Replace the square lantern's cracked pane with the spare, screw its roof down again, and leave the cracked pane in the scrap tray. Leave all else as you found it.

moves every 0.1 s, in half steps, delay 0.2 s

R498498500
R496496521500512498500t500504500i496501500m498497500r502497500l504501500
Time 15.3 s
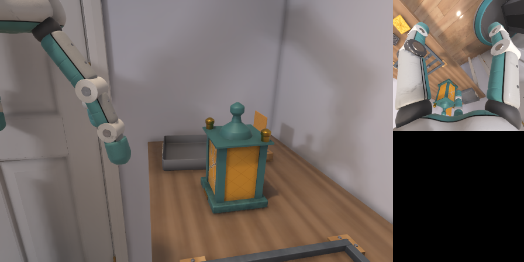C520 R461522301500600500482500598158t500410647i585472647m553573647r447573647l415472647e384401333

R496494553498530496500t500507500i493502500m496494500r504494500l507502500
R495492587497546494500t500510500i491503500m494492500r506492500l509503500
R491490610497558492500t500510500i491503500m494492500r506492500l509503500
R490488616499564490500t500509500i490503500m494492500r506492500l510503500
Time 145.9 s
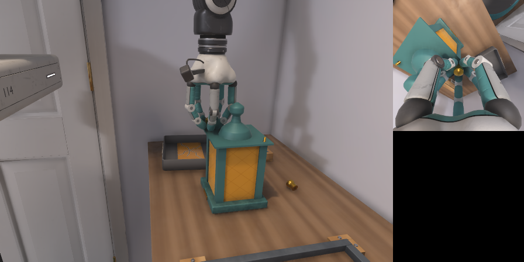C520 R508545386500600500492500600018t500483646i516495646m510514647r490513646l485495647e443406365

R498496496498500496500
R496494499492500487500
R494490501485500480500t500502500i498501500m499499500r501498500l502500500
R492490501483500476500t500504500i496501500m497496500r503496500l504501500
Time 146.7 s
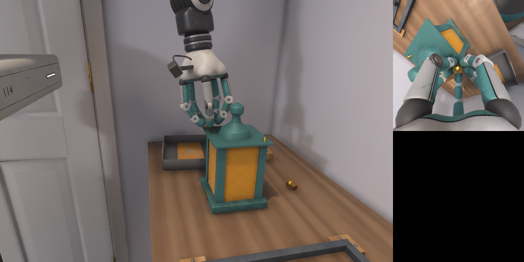C520 R507543386517598488493513599020t500482647i517494646m511515647r490514647l482494647e437403367

Rt500499500i501500500m497496500r500500499l501500500
R498500496502516498500t500503499i496501498m498497498r502496498l504501498
R498500496509554495500t500508496i490503494m494493494r506491494l510503494
R498500496515586490500t500512494i485505491m491488490r509486491l515505491
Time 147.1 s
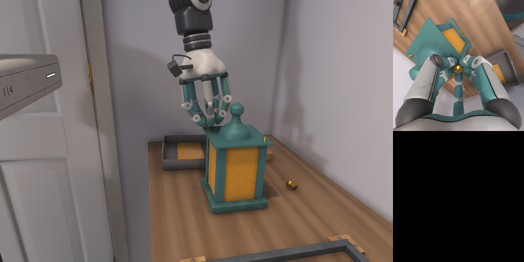C520 R508542386517598488494513599018t500481647i517495647m510513648r491514647l483495648e437403367

R498498496519600488500i485505491m490487490r510486490l516505490
R498498498519602488500
R498498498519602488500r510485490
R498496498519602488500m490488491l516503491
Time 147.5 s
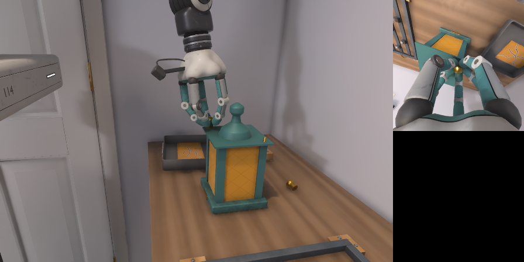C520 R508543386517598488554501584015t500484646i515495646m509512646r491513647l484496646e437403367

R498496498519602488500
R498498498518600486500
R498498498518600486500
R498498498518602486500t500508496i486505492m489487490r509483488
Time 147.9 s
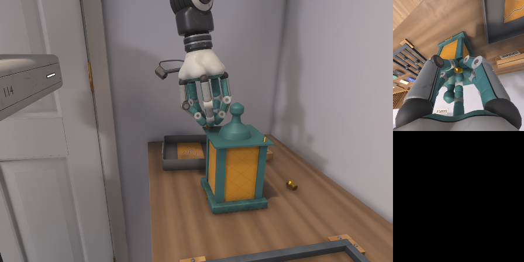C520 R508543386517598488598485514015t500485645i515496646m510513647r492514647l484497646e437404367

R498498498519602488500l515501492
R498498498519600488500
R498498496518600486500
R498498498518602486500
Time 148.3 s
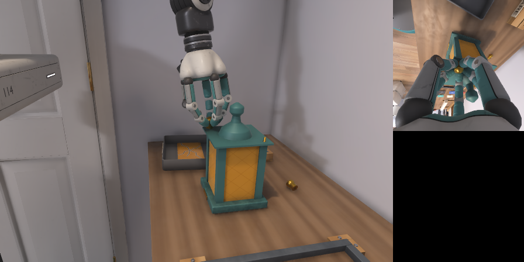C520 R508543386516598488584480449015t500485645i515496646m510513647r492514647l485497645e437404367

R498498498518602486500i485506491m488488490r508484489l513501494
R498498498518602486500
R498498498516600486500
R498498498516600486500
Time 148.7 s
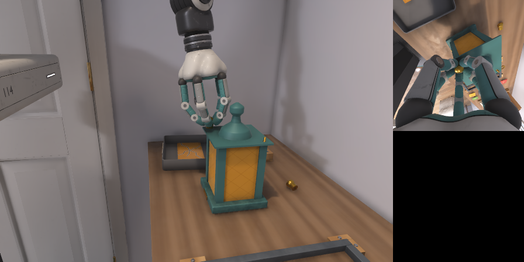C520 R507543386516598488524484404015t500484646i516496647m510513647r493513646l486496645e437404367

R500498498518602486500
R500498498517586488500t500506497i490504494m492493494r505491494l507501497
R500498498509548493500t500501499i498501499m499499499r501499499l501501499
Rt500500499i501500500m500501500r500501501l499501500
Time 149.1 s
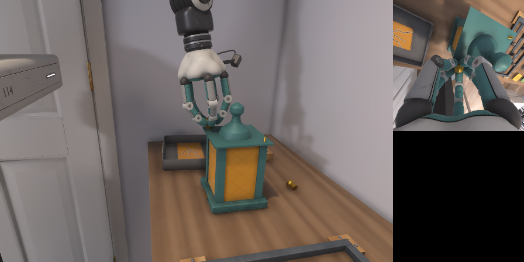C520 R507543386516598488446499416015t500484646i516495647m510512647r493512646l486495645e437403367

R500500498500502498500t500499500m501501500l499500500
Rt500499500r499501500
Rt500499500i501500499m500501500l499500500
Rt500497500i503499499m502503500r498502499l497499500
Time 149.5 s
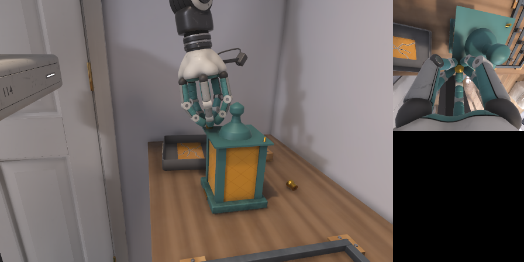C520 R507543386517598488440501420019t500483646i518495647m512514647r492515647l484495645e437403367

Rl497499500
R498498496494472503500r498502500l497499500
R498498496487430508500i502499500m501502500r498502500
R498498498483404512500t500499501l499499501
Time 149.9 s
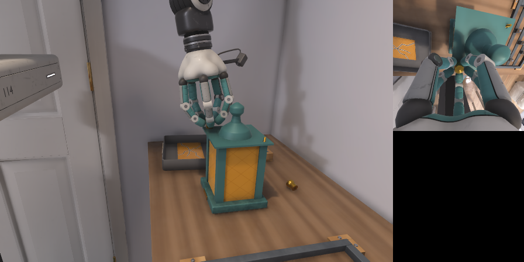C520 R508543386517598488442500418024t500480646i520494646m513516647r490516646l482495645e437404367

R498498498484396514500i500499500r498501500l499499501
R498498496483396512500t500499500l499499501
R498498496481396512500m499500500r499500501
R498498498481396512500
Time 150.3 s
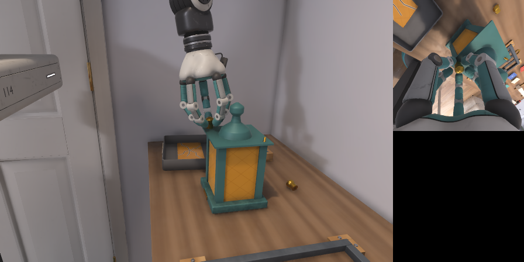C520 R507543386517598488518485403027t500479647i521493646m514518647r488518646l480494646e437403367

R500498498481394512500l499500500
R500498496481394512500
R498498496482396514500
R498498498482396514500
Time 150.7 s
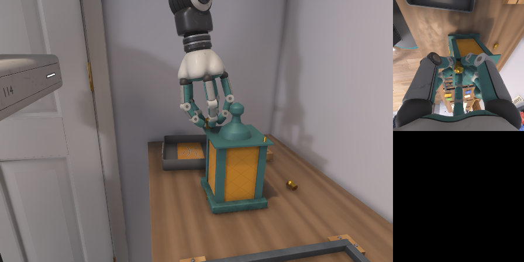C520 R508543386518598488577479439028t500478646i521493646m513518647r488518647l480493646e437403367

R498498498481396512500
R498498498483396512500
R498498498483396512500
R500498496481396512500
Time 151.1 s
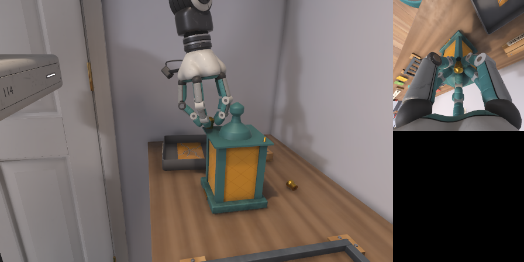C520 R507543386517598488598484513028t500478646i521493646m513518647r488518647l479493646e437404367

R500498496481394512500
R498498498481394512500
R498498498481396512500
R498498498481396512500
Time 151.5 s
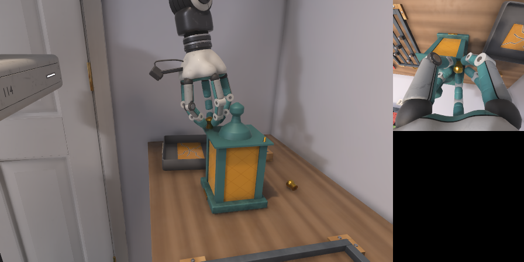C520 R508543386517598488560499580028t500478646i521493646m513518647r488518647l479493646e437403367

R498498496481396512500
R498498496481396512500
R500498496481396512500
R500498498481396512500
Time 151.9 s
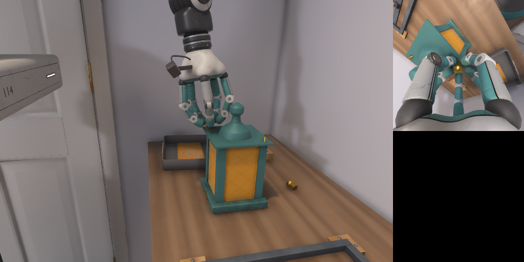C520 R507543386517598488486514598028t500478646i521493646m513518647r488518647l479493646e437403367

R498498498481396512500
R498498498481394512500
R498498496482394514500
R498498496482396514500
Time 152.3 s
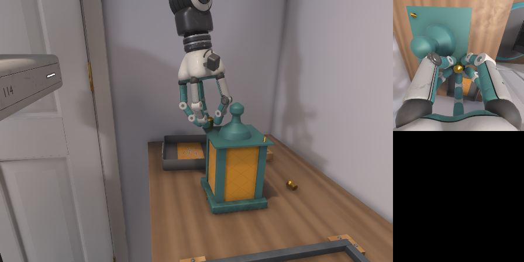C520 R508543386517598488421521557028t500478646i521493646m513518647r488518647l479493646e437403367

R498500496483396512500t500502500i498501500m498497499r502497499l502500500
R500498498483396512500t500504500i496501500m497495499r503495499l504501500
R500498498483408510500i496501500m497495500r503496500
R498498498491446505500t500504500i495501500m497496500r502496500l504501500
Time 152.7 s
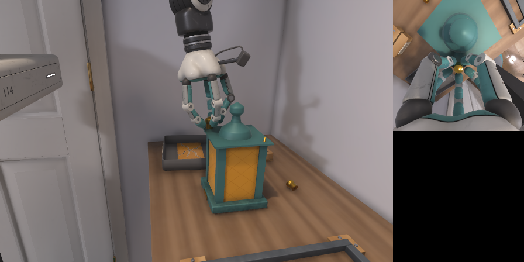C520 R507543386517598488403515482025t500479646i520494646m512517647r488517646l480493646e437404367

Rt500504500i495502500m500501500r502496500l504501500
Rt500501500i500500499r503496500l504501500
Rt500499500i500500499m501501499r500500499l504502500
R498498496502514500500t500504498i493502496m496494497r504495496l504502497
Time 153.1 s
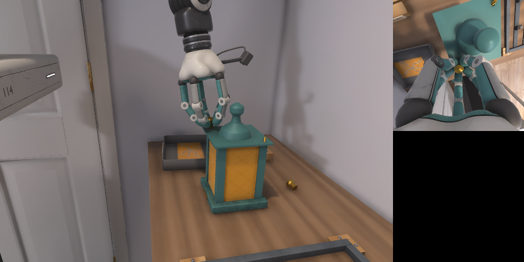C520 R508543386517598488414509450018t500483647i517495648m510515647r490513647l484495647e437403367

R500498496509552495500t500508496i487504494m493489494r507491493l508503494
R500498496517588488500t500509496m492489495r507490494l510503494
R498498496518602486500i488505494m493490495r507490494l511503494
R498498498519604488500t500510495i486506493m492489494r508488493l514503493
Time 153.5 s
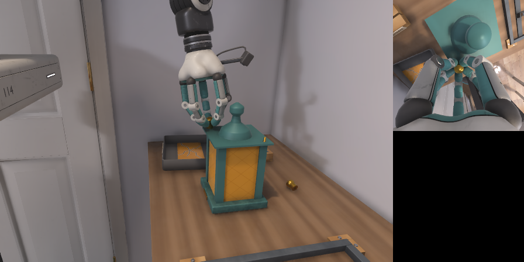C520 R508543386517598488404513474016t500484646i516494646m509513646r491512646l485496646e437404367

R498498498519604488500t500511494i485507492m491489493r509488492l516504491
R500498498519604488500l515504491
R500498498519604488500i486507492
R498498496518606486500r509488491
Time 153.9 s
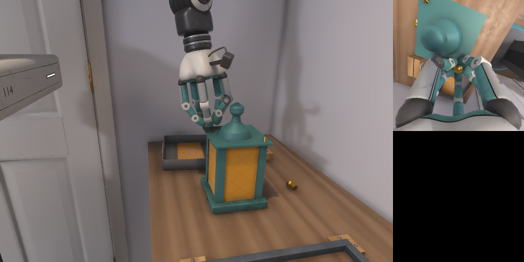C520 R507543386517598488416521550015t500483647i515494646m509512646r491512646l485495647e437404367

R498498496518606486500
R498498498518604486500r509487491l516503491
R498498498518604486500
R498500498520604485500i488507493m492489492r510486490l517502490
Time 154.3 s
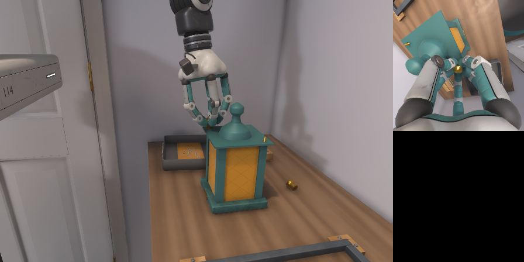C520 R507543386517598487488515598015t500484646i514494646m508513646r490512647l484496647e437404367

R500500496520606485500
R500500496518606486500
R500500498518604486500
R500500498518604486500
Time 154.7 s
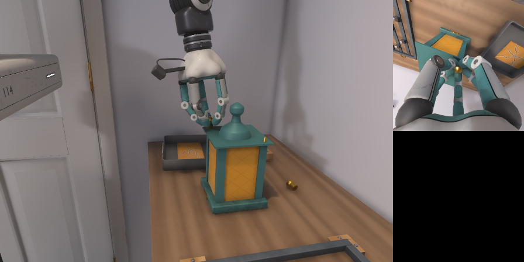C520 R507543386517598488562499579015t500485646i513495645m508513646r490513647l484495647e437404367

R500500496518604486500t499509495i490506494m492487492r510485489
R500500496518604486500
R498500496518606486500
R500500498518606486500t499508496i489505494m491486490
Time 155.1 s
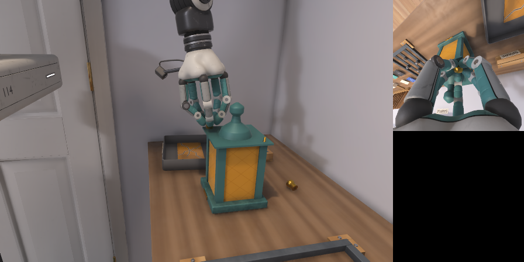C520 R507543386516598488597487522015t500485645i514496645m508514647r490513647l485496646e437404367

R500500498518604486500t499508496
R500500496518604486500t499508496l514502492
R498500496518604486500t499508497
R498500498518604484500t499508496m489486489l513502493
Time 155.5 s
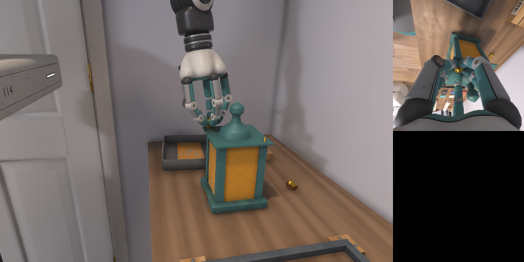C520 R507543386516598488582480446015t500486645i515496646m509514647r490513647l486496646e437404367

R500500496518606484500t499508496
R500500496518606486500t499508496
R500500498518604486500t499508496i487506493l512502494
R498500498518604486500t499508496
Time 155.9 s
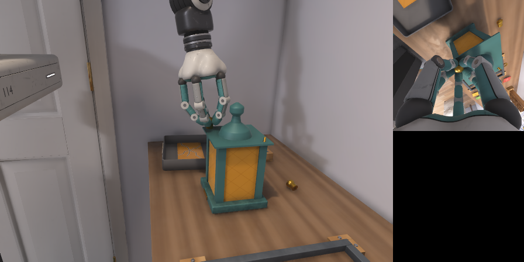C520 R507543386517598488517485403015t500485646i515495646m509513647r491513646l486496645e437403367

R498500498518602486500t499507496i489505493m490489491r507487492l510502495
R500500498513570490500t500503498i495502497m496495497r503495497l504501498
R500500498505530495500t500500499i500500499m500501500r500501500l500501500
Rr499501500l499500500
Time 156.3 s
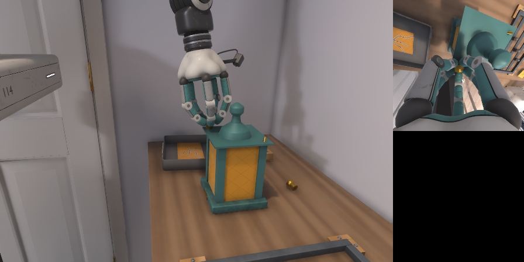C520 R507543386517598488443500418015t500484646i516495647m510513647r492512646l486495645e437403367

Rt500500499i500500499m500501500l499500500
Rt500499500i500500499m500501500r499501500l499500500
Rt500498500i502500500m501502500r498502500l498499500
Rt500496500i504499500m502503500r497503500l496499500
R498500496498490500500t500497500i503499500r497503500
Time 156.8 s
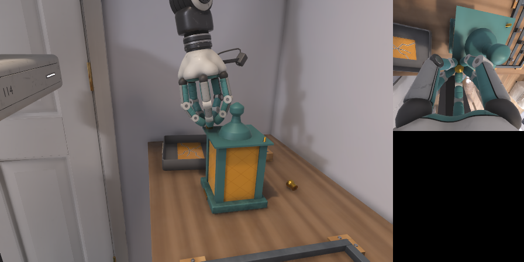C520 R507543386517598488440501420019t500482646i518494647m511515647r490514646l484495645e437403367

R498498496491452505500m502502500
R498498498485414510500
R500498498483398512500t500499501l499499501
R498498496481396512500l499499501
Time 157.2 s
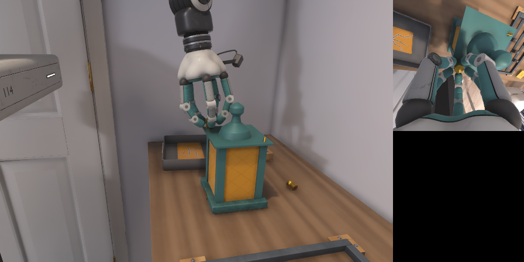C520 R507543386517598488461495408026t500479646i521493647m513518647r488517646l481494645e437404367

R498498496481396512500l499499501
R498498498482396514500
R500498498482394514500
R500498496483394512500
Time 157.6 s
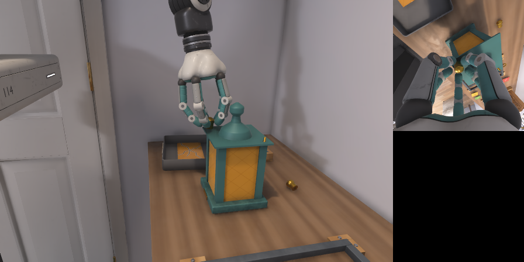C520 R507543386517598488537482409028t500478647i521493647m513518647r487518646l480493646e437403367

R498498496483396512500
R498498496481396512500
R498498498481396512500
R498500498481396512500
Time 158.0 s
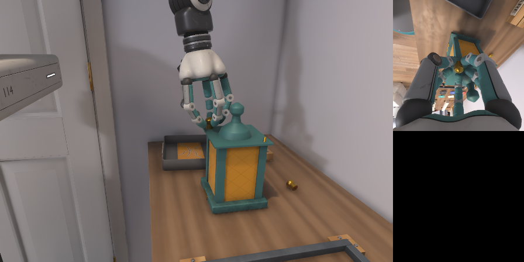C520 R507543386517598488591480465028t500478647i521493647m513518647r487518646l480493646e437403367

R498500498481396512500
R500498498482394514500
R500498498482394514500
R498498496481396512500
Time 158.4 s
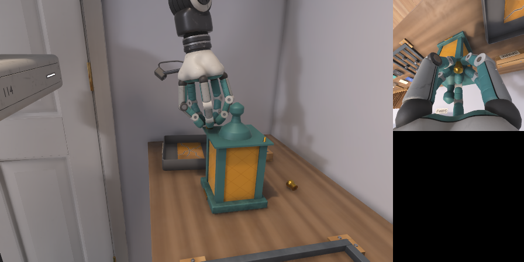C520 R507543386517598488590489542028t500478647i521493647m513518647r487518646l480493646e437404367

R498498496481396512500
R498498496481396512500
R500498498483396512500
R498498498483396512500
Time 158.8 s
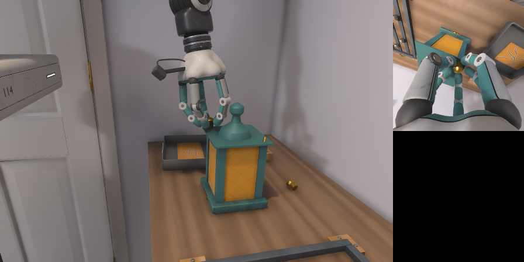C520 R507543386517598488535506594028t500478647i521493647m513518647r487518646l480493646e437404367

R498498498481396512500
R498498496481394512500
R500498496481394512500
R498498496481396512500
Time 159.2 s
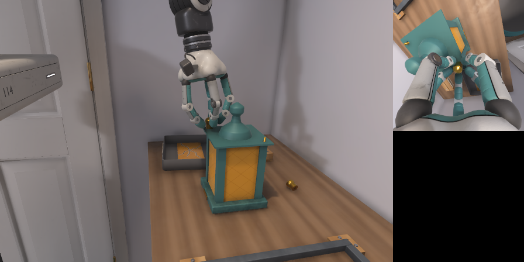C520 R507543386517598488458518589028t500478647i521493647m513518647r487518646l480493646e437404367

R498498498481396512500
R498498498481396512500
R498498498481396512500t500501500i499500500m498498499l501500500
R498498496482396514500t500505500i495501500m496495499r502497500l504501500
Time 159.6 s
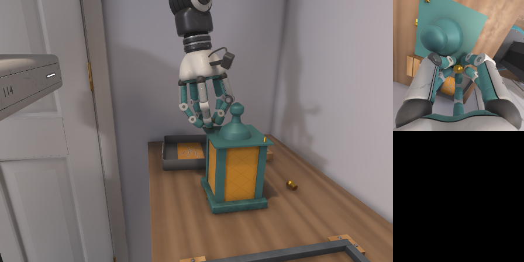C520 R508543386517598488404520521028t500478647i521493647m513518647r487518646l480493646e437404367

R498498496484396514500t500505500i495502500l504502500
R500498498489426509500t500505500i495502500m497496500r502497500l505502500
R500498498494468503500t500501500i494502500m497496500r503496500l505502500
Ri499500499m501500500l505501500
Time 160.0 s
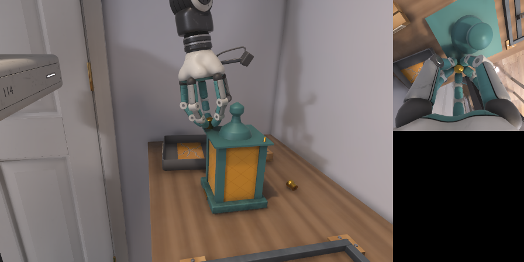C520 R507543386517598488410510457020t500482647i518494647m510514647r489516646l483494647e437404367

Rm501500499r503496500l500500499
Rt500505498i493502497m497494497r502497498l505502497
R498500496505530495500t500509496i487504494m493490494r505493495l510503494
R498498496513574490500t500509496i486504493m492489494r506492494l512504494
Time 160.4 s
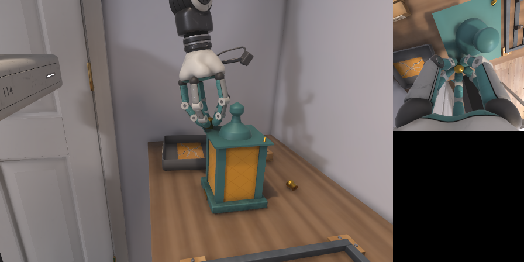C520 R508543386517598488414509450018t500483647i517495647m510514647r491513647l484495647e437404367

R498498498519598488500t500508496r506492494
R498498498521604487500t500509495i486505492m492489493r507491493l513504492
R498498498519604488500t500511494i484506491m491488492r508489492l515505491
R498498498519604488500l516505490
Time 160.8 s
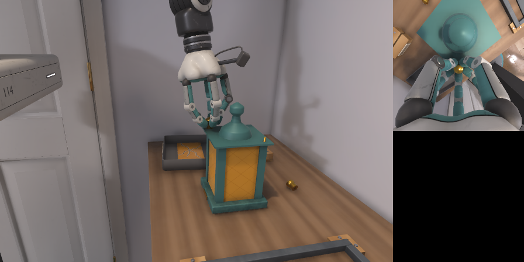C520 R508543386517598488402518503016t500484647i515495647m509513646r491513646l485495647e437404367

R498498498518606486500t500512493i484506491m491488492
R498498498518606486500
R498498498518604486500l517505490
R498496498520604485500
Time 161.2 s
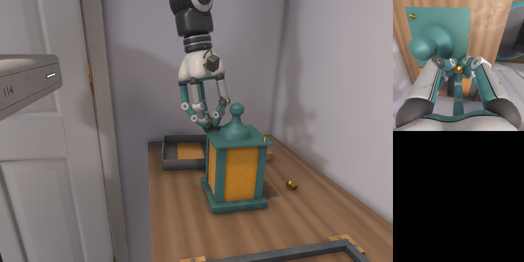C520 R508543386517598487435521573015t500484647i515495646m509513646r490512646l485495647e437404367

R498498498520604485500
R498498498520606485500
R500498498518606486500
R500498498519604488500i486505493r509488491l518505489
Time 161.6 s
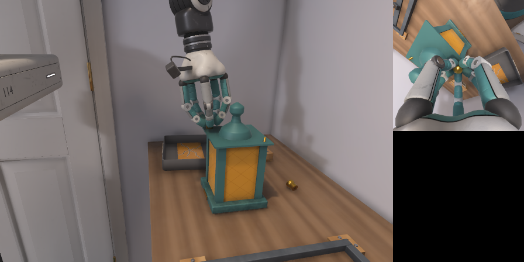C520 R507543386517598488507511599015t500484646i514496646m508513646r490513646l484495647e437404367

R500498498518604486500
R500498498518604486500
R498498498518604486500t499510495m491486491
R500498498520606485500
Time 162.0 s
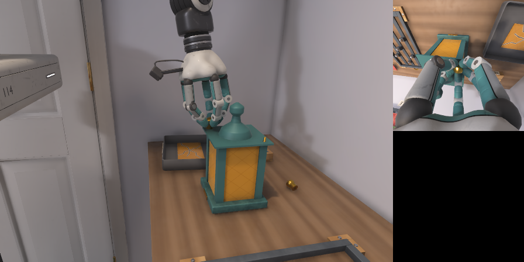C520 R507543386517598487576496565015t500485646i514496646m508514647r490513646l484496647e437404367

R500498498518604486500
R500498498518604486500t499509496i485504492r509486491
R500498498518604486500
R500498496518606486500
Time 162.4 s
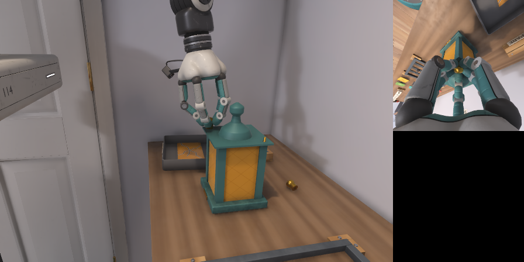C520 R507543386516598488598483492016t500486645i515497647m509514647r490514647l485496647e437404367

R500500496518606486500t499508496i485504491m490485490r509486490l516503491
R500500496518604486500
R498500496518604486500
R498500496516606486500
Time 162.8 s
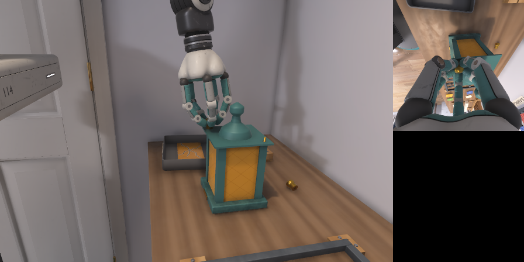C520 R507543386516598488562481424016t500486646i515496647m509514647r491514646l485497646e437404367

R498500496516606486500t499508496i484505490m488486489r507486492
R498500496518604486500
R498500496518604486500
R498500496515588488500t499506497i490504494m492492494r503492496l509502495
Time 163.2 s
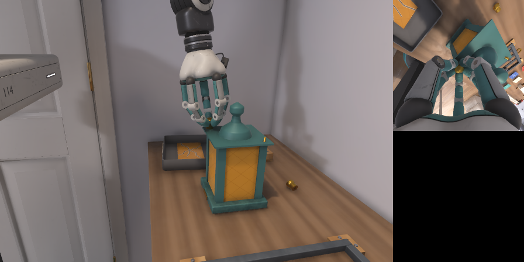C520 R507543386516598488488490401015t500485646i515495647m510513647r492513646l486497646e437404367

R498500498507550493500t500502499i498501499m499499499r500499499l502501499
R498500498501516496500t500500499i500501500m500501500r499501500l500501500
Ri500501500m500501500r499501500l499500500
Rt500500499i500500499m500501500r499501500l499500500
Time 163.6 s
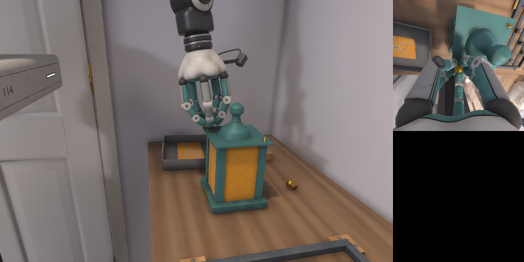C520 R507543386517598488440500420017t500484647i517495648m511514647r492514645l485496646e437404367

Rt500499500i501500499m500501500r499501500l499500500
Rt500496500i504499499m502504500r497504500l496499500
Rt500495500i506498499r496504501l495498500
Ri504499499m502503499
